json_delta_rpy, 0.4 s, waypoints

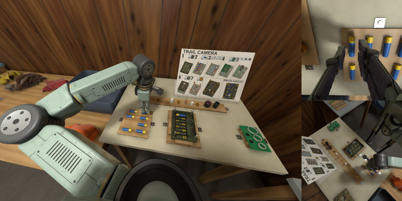R 590 90 64, 1 -1 -100, -100 2 -1, 24. Base. Camera 236 12 488, 69 10 -71, 15 -99 0

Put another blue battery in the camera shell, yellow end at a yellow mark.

{"arm": {"position": {"x": 0.2, "y": 5.2, "z": -34.0}, "rotation": {"roll": 0.4, "pitch": 0.6, "yaw": 0.0}}}
